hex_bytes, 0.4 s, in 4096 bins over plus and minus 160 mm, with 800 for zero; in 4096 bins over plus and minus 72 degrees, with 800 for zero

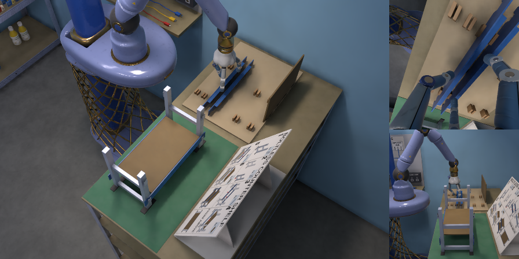R 128 1192 1055, 1 100 0, 81 -1 -58, 84, tips 0 -8 147, 63 33 147, -62 36 146. Base. Camera 1259, 1 83 55, 100 -1 0

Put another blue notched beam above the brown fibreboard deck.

804803843800800800697800800800800800800800800800800800800
